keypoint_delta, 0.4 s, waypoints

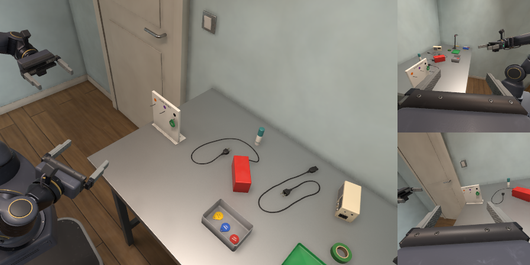R -270 616 499, 34 17 93, 90 23 -37, 110. L -460 596 818, 78 20 -60, -61 -1 -79, 110. Base. Camera 1774, 5 71 70, 100 -7 0

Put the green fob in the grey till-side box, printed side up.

R500500500 L501500500499500500499500500 B493463541
